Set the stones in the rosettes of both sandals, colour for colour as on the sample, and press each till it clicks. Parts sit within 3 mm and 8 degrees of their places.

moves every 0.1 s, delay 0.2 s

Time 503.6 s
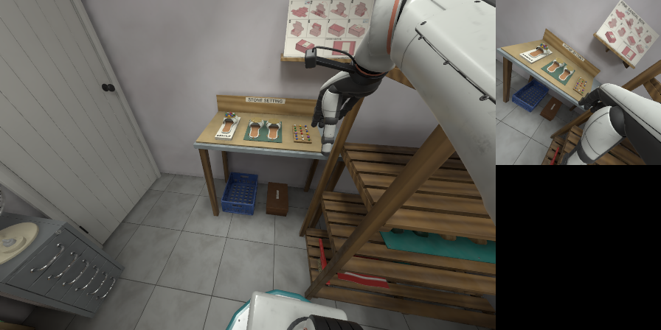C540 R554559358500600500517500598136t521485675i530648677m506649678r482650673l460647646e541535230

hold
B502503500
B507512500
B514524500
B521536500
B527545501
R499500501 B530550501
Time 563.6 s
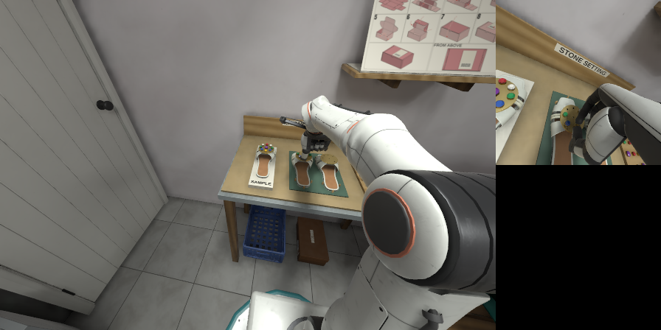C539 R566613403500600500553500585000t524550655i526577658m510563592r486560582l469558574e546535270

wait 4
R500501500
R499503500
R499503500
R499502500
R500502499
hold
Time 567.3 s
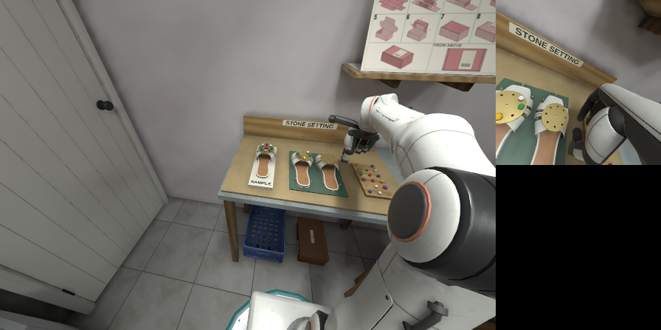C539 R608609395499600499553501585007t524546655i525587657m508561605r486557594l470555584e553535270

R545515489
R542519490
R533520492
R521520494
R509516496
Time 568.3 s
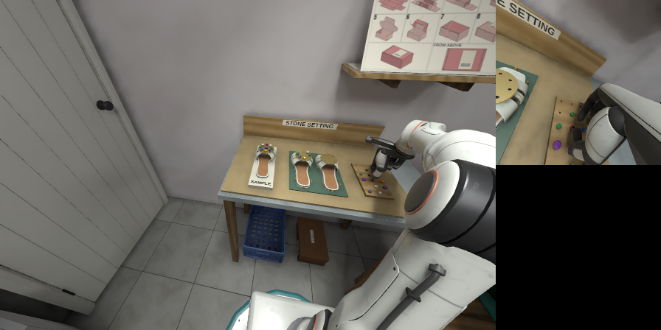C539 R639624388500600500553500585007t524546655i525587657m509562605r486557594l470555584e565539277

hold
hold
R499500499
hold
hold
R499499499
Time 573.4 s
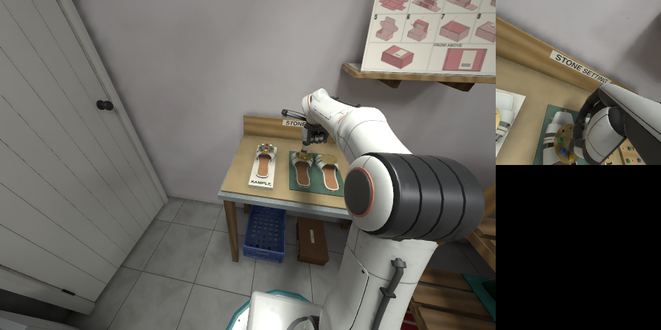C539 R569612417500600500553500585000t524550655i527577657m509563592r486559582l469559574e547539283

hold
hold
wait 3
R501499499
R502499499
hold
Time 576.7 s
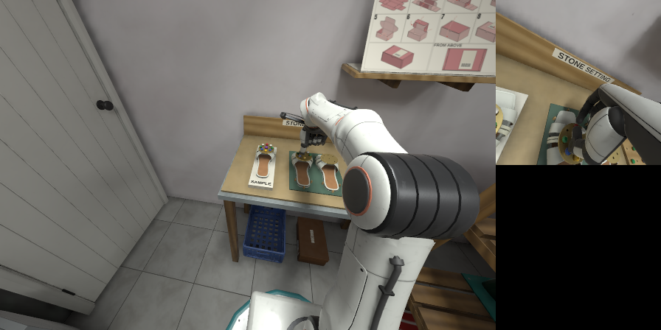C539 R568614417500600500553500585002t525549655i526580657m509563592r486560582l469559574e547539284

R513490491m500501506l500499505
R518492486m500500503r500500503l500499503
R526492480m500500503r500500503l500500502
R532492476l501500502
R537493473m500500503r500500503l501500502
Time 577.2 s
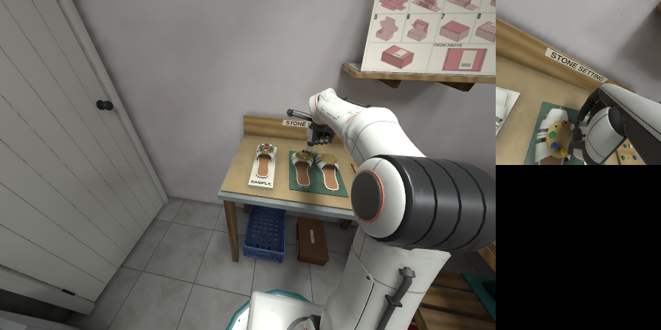C539 R573610414500600500553500585007t524547655i525587657m509563600r486559587l469557580e548538280

R538496472m500500502r500500503
R539498472m500499502l501499502
R540499472r500499502
R539500472m500499501
R539501471r500499501l500499501
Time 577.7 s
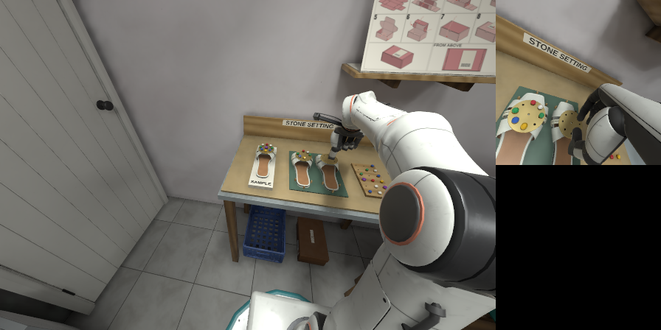C539 R595608398499600501553500585007t524547655i525587657m509562604r486559592l469556583e551535270

R540503471r500499501
R539505472500501499500
R539508471
R537510472
R537515473
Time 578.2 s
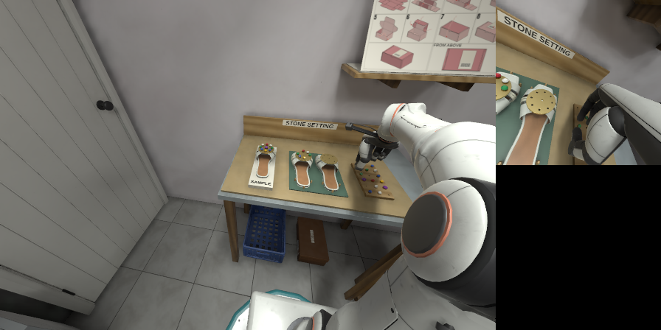C539 R617610384500600501553500585006t524547655i525587657m509562605r486557594l469555585e552534264

R534519475
R526520481
R516519488
R508516493
R503511496
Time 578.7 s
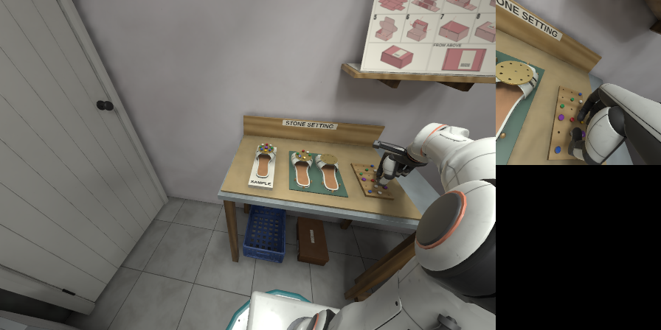C539 R635619372500600501553500585006t524547655i525587657m509562605r486557594l469555585e555534263

R501507499
R500503500
hold
R499500499
hold
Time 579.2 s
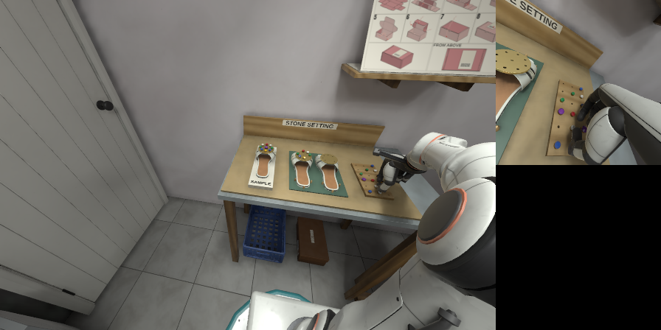C539 R636624370500600500554500584006t524547655i525587657m509562605r486557594l469555585e557534264

hold
hold
hold
hold
hold
R499499500
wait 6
R499506500t500505499i500494499
R498511500
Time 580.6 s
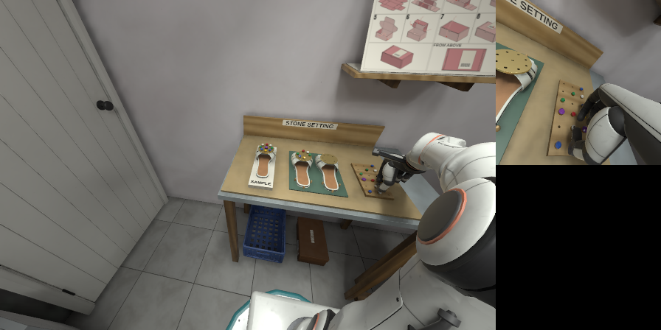C539 R636625370500600500554500584006t524547655i525587657m509562605r486557594l469555585e557534264

R498509500
Rt500503500i500495500
Rt500498500i500495500
Ri501495500
Ri501495500
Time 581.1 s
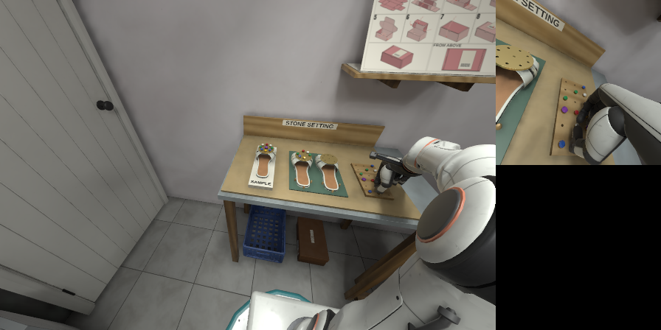C539 R636628371500600500554500584000t524551655i526580657m509562605r486557594l469555585e557535265

Rt500502500i500499499
R500499499t501505499i500498498m500500496r500500496l501501497
Rl501501496
Rt501505499i501497499m500500495r500500496
Rm500500495r500500496l501501496
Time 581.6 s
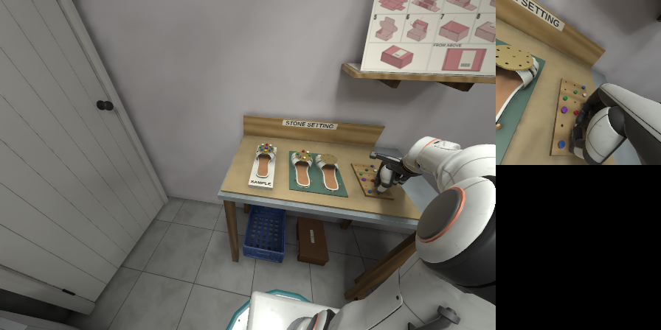C539 R636628371500600500554500584000t524550655i526577656m509562603r486557592l470556583e557535265

Rr500500496
R500498500m500500496r500501496l501501497
R500495500t500504498m500500496r500501496l500501497
R500492500
R499489499i500496498m500501497r499501497l500501497
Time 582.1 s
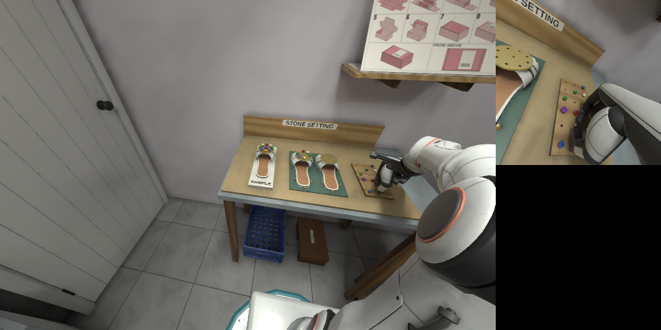C539 R636627371500600500554500584000t524551655i527578657m509562596r486558586l470557578e557535265

R498486500
R496483502m500501498r499502498
R490480506
R484478510500499500500
R474478516499494500500
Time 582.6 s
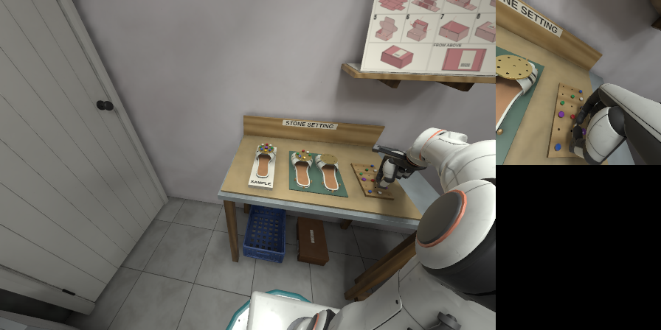C539 R635620371500600500554500584000t524551655i526577657m509563592r486559582l469558574e556534264

R467480521499488500500
R462483525500485501500
R460487525501484501500
R459490526501483501500
R460492526500483501500
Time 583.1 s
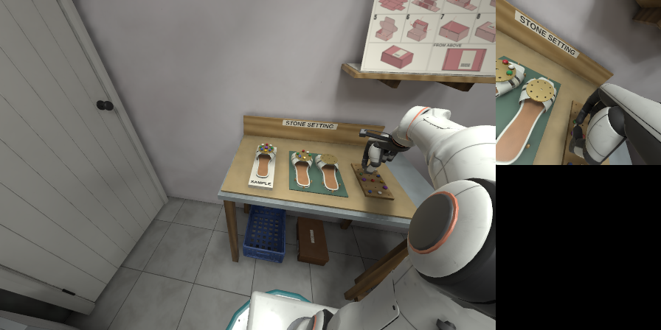C539 R618610382501600500538500593000t524551655i526577657m509563592r485560582l469558574e554534264

R459495527500483501500
R459497526501484501500
R459498526501484501500
R459499527501484501500
R459501527501484501500
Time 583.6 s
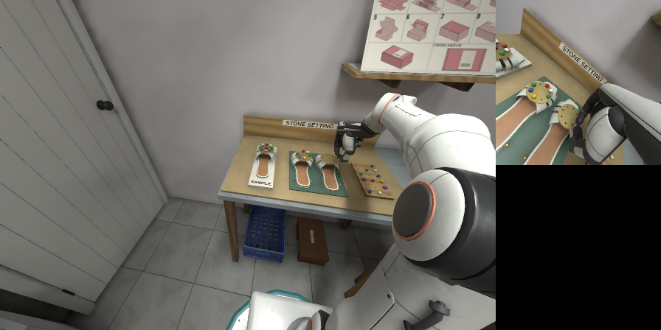C539 R596607396501600499507501600000t524551655i526577657m509563592r485560582l469558574e554535269

R458503526501484502500
R458504526501487502500
R461506526501491501500
R468507521501495501500
R477507514
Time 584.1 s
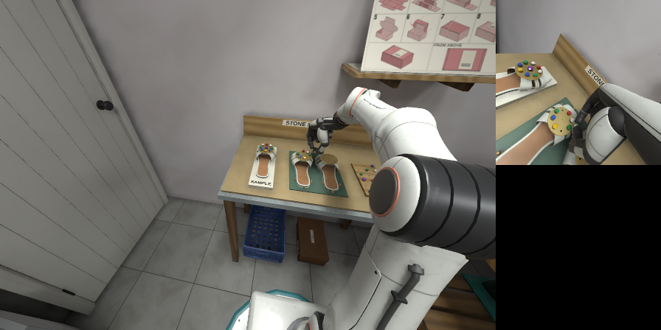C539 R573608411501600499480501598000t524551655i526577657m509563592r485560582l469558574e554538280

R486506509
R492506505
R496505502
R499502500
R500500499
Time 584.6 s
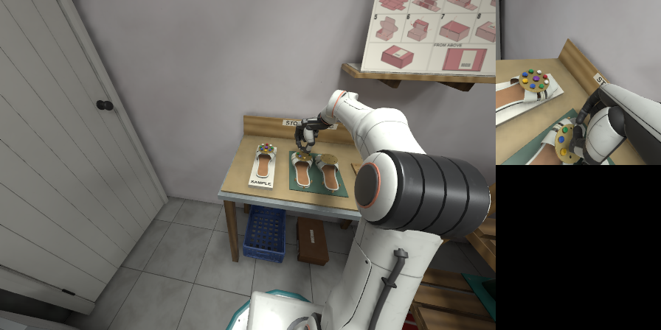C539 R563612417500600500477500597000t524551655i526577657m509563592r485560582l469558574e553540285

R500500499
hold
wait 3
R501499499
hold
hold
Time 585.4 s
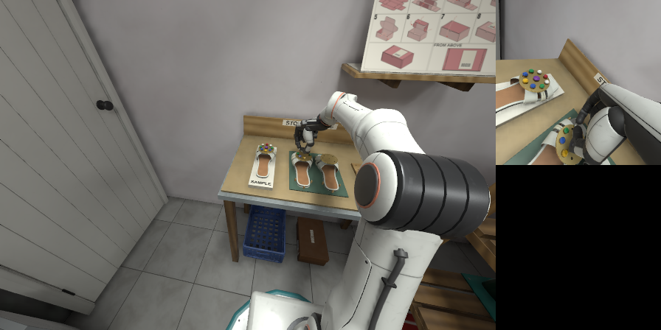C539 R563613417500600500477500597000t524551655i526577657m509563592r485560582l469558574e553540285

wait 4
R499502498
R498504497
R498504498
R499502499
R500502499
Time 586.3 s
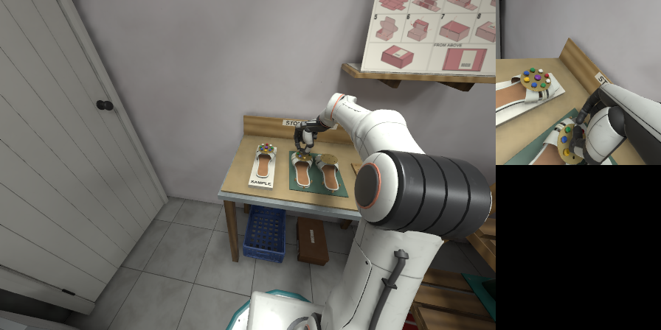C539 R563614417500600500477500597000t524551655i526577657m509563592r485560582l469558574e553540285

R501502499
R501501499
Ri500497499
R500500499t500503498i500498499m500500502r500500501l500500501
Rm500500503r500499502l501499502
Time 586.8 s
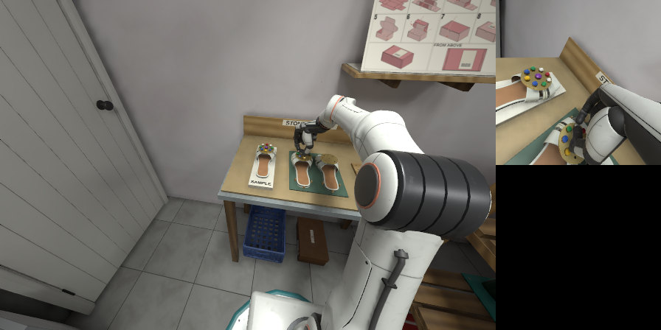C539 R563615417500600500477500597000t524551655i526577657m509563592r485560582l469558574e553540285

Rm500499504r500499503l501499503
hold
hold
Rt500501500i500499500
R500499499t500500501i500499500m500501499r500500499l500500499
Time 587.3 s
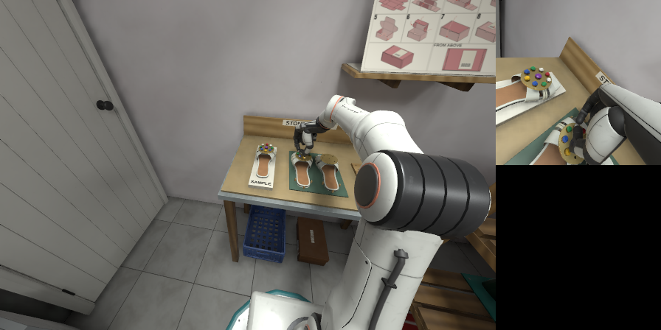C539 R563615417500600500477500597000t524551654i526578657m510562595r486559585l470557577e553540285

R500498499t500499500i500501500
R500497498t500498500i500502500
R500496498t500497500i500503500
R501494499t500494500i499508500m500500503r500500503l501500502
R503492497t501497500m500498505r500498504l500500502
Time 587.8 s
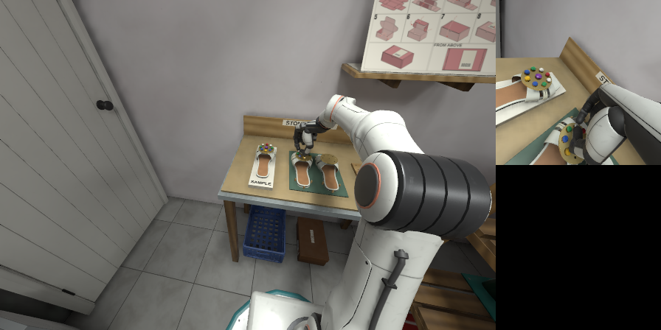C539 R562615417500600500477500597000t524550655i526578657m510563595r486559584l469557576e553540285

R506490494t501499500m499498506r500497505
R512490489m499498505r500498505l500500502
R517491485500501500500m499500503r500500503l501500502
R524492479500505500500m500500503r500500503l500500502
R530492473500509500500m500501503r500501502l500500502
